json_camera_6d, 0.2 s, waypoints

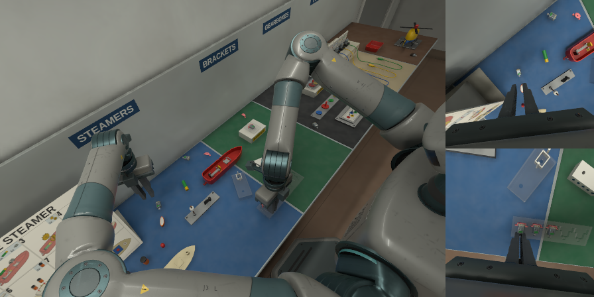R 176 213 787, 12 66 74, 71 -58 40, 5. L -259 156 758, 10 64 76, 95 -30 12, 17. Base. Camera 786, -11 -64 -76
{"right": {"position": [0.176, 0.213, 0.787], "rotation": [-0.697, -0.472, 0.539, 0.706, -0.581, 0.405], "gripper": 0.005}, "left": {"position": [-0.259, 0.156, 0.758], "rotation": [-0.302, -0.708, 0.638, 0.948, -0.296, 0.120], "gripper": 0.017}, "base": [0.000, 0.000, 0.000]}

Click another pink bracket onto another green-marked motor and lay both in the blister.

{"right": {"position": [0.177, 0.220, 0.796], "rotation": [-0.698, -0.445, 0.561, 0.700, -0.589, 0.404], "gripper": 0.000}, "left": {"position": [-0.259, 0.156, 0.758], "rotation": [-0.302, -0.708, 0.639, 0.948, -0.296, 0.120], "gripper": 0.017}, "base": [0.000, 0.000, 0.000]}
